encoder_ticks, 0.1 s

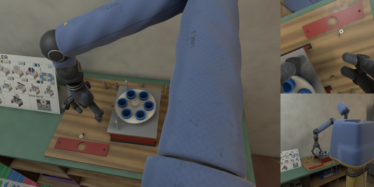R joints 103 15 -111 118 -69 3 134, 585 49 193, -1 -1 -100, 53 85 -1, 71, tips 0 -55 177, 15 39 169, -15 39 169. Torso joints 840. Camera 141 -215 907, 61 6 -79, 4 -100 -4
3216,2216,783,3390,1261,2081,3568,71,0,-55,177,15,39,169,-15,39,169,840

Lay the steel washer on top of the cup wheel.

3181,2164,784,3363,1265,2049,3647,53,0,-44,170,15,29,160,-15,28,160,840
